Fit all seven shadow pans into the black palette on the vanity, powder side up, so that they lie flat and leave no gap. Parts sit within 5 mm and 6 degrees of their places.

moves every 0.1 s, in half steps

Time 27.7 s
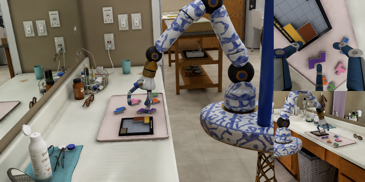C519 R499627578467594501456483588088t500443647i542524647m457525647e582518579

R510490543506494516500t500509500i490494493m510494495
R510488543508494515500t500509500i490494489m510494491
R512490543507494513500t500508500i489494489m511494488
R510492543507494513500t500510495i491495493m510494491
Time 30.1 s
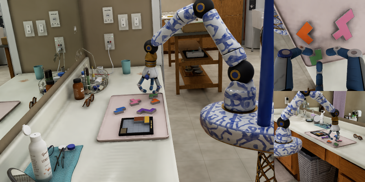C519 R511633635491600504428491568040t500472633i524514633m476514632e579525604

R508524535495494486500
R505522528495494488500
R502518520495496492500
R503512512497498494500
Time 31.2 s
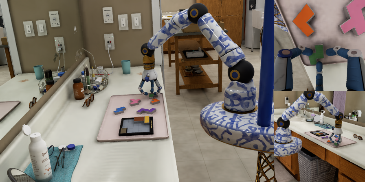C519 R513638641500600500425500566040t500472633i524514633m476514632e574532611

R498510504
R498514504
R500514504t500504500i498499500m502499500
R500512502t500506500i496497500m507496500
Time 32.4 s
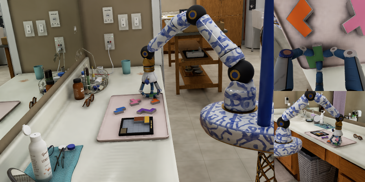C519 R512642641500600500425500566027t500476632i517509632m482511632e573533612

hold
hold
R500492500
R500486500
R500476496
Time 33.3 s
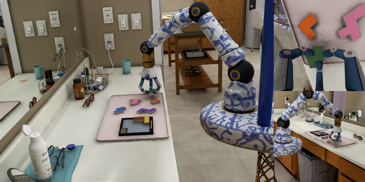C519 R512634636499600500420499560027t500476632i517510631m482511632e575529608

R487490413500464500500i498498499
R486494399500456500500
R485496389500452500500
R484500383500450500500
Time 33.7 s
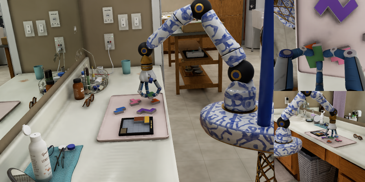C519 R509633614499600501405499532027t500476632i517510631m483511632e576526600

R484500379500450500500
R486500381500450500500
R486498381500450500500
R484498381500450500500t500504498m503496498e479506476
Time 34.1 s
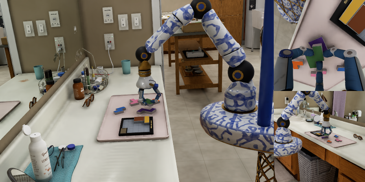C519 R506633588499600502400499494027t500476632i517510631m483511632e573524592

R484500379500450498500
R484502381500450498500
R484504381500450500500i499498499
R484506385500450500500
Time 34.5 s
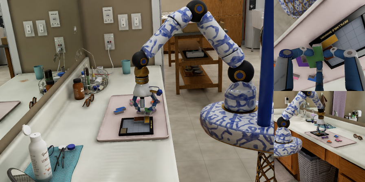C519 R503633562499600503409500457027t500476632i517510631m482510632e567527586

R485508389500452500500
R486508401500458500500
R489508415500466500500
R491508437500474500500
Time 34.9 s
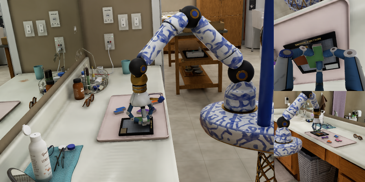C519 R500635540498600503427501431027t500476632i517509631m482510632e559532578

R494506456500482500500
R498502478500490500500
R499500492
hold
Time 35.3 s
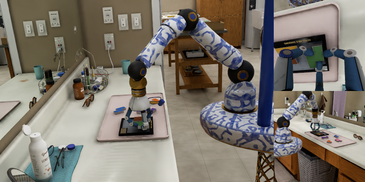C519 R499636533498600504434502425027t500476632i517509631m482510632e556534575

R500500500498500500500
hold
hold
hold
R500500502
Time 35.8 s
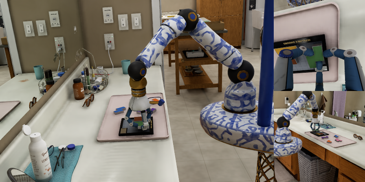C519 R499636533498600503434501425027t500476632i517509631m482510632e556534576

R498504502500502498500
R498508502
R498510500500500498500
R500508500
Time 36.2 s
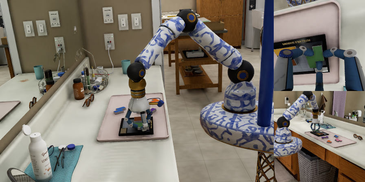C519 R499637534500600503433502425027t500476632i517509631m482510632e555536576

R500508500
R502508500
R502508500
R502508500
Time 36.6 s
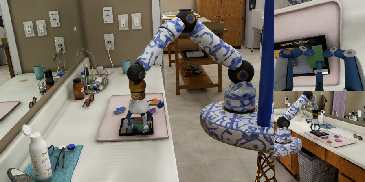C519 R499639534500600502434502425027t500476632i517509631m482510632e554536576

hold
R502502498t500502499i499499500m502498499
Rt500501500i499500500m501500500
R500500500t500499500i501501500m499500500
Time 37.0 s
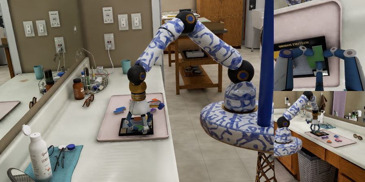C519 R499640533500600503434502425027t500475633i517510632m482511633e554536575

Rt500498500i502501500m498501500
Rt500497500i503501500
Rt500497500i503501500m497501500
Ri505503500m496502500
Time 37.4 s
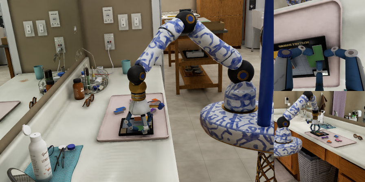C519 R499640533500600503434502425033t500472633i519511632m480512633e554536575

hold
Rt500501500
Rt500501500i501501501
hold
hold
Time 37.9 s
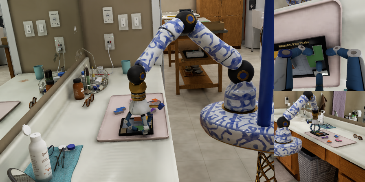C519 R499640533500600503434502425038t500472633i523514633m477513633e554536575

R500494500
R500486502t500499500i501501500m499501500
R501478508499500508500
R502474520496500517500
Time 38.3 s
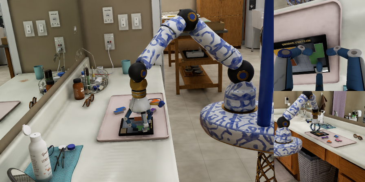C519 R499637534496600502434498425040t500472633i524514633m476514633e556534576

R504472542491498527500
R504476562490496535500
R505484584494496539500
R504492602500496534500
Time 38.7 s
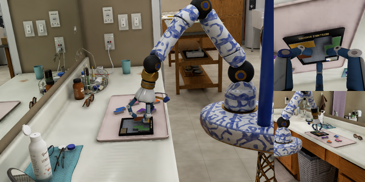C519 R499632550470595496439478424041t500472633i524514633m476514633e571523582

R502498614504496520500
R500504621508496503500
R500512617509498485500e496514561
R497516609507498473500e475532573
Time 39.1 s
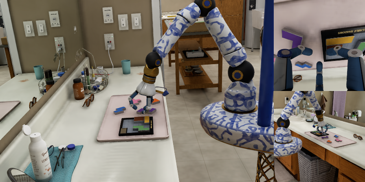C519 R499634575472596501440483422041t500472633i524514633m476514633e577522591

R495518593504496463500e461544568
R495518573500496460500
R497514547499498466500
R499510526498500478500
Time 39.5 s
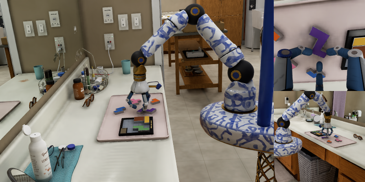C519 R498638589497600500440498420041t500472633i524514633m476514633e569531603

R501504510499500488500
hold
hold
hold
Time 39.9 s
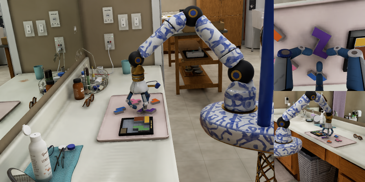C519 R499638590500600500440500420041t500472633i524514633m476514633e567534605

hold
R500504500
R500510500500502500500
R500514500
R500514500t500504500i497498500m503498500
